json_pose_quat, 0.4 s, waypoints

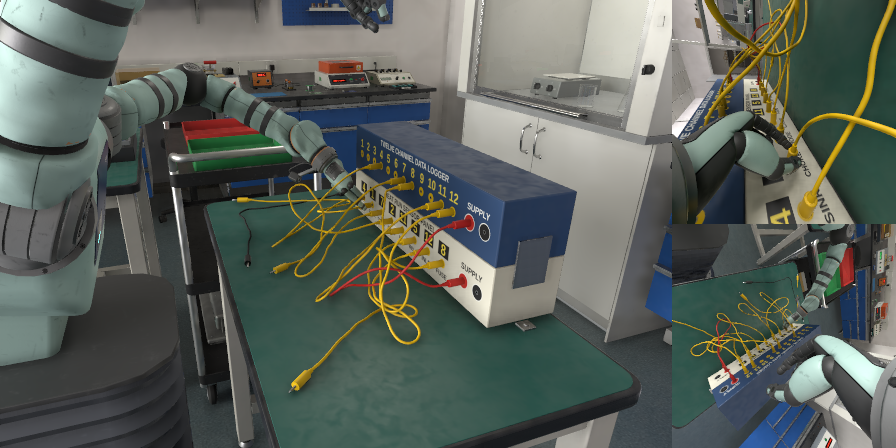R 504 -98 452, 45 -38 -80, 0 90 -43, 9, tips 13 24 104, 13 54 105, 5 37 63. L 628 247 55, 64 -4 -77, -1 100 -6, 6, tips 15 -28 104, 15 -55 105, 6 -38 52. Base. Camera 218 -733 458, 31 87 -39, 94 -34 -1
{"right": {"position": [0.504, -0.098, 0.452], "rotation": [0.228, -0.052, 0.948, -0.215], "gripper": 0.009, "thumb": [0.013, 0.024, 0.104], "index": [0.013, 0.054, 0.105], "middle": [0.005, 0.037, 0.063]}, "left": {"position": [0.628, 0.247, 0.055], "rotation": [0.340, -0.012, 0.940, -0.026], "gripper": 0.006, "thumb": [0.015, -0.028, 0.104], "index": [0.015, -0.055, 0.105], "middle": [0.006, -0.038, 0.052]}, "base": [0.000, 0.000, 0.000]}

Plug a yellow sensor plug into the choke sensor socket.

{"right": {"index": [0.012, 0.055, 0.105]}, "left": {"position": [0.617, 0.245, 0.052], "rotation": [0.352, -0.057, 0.934, -0.007], "gripper": 0.010, "thumb": [0.014, -0.024, 0.104], "index": [0.013, -0.056, 0.105], "middle": [0.005, -0.037, 0.060]}}
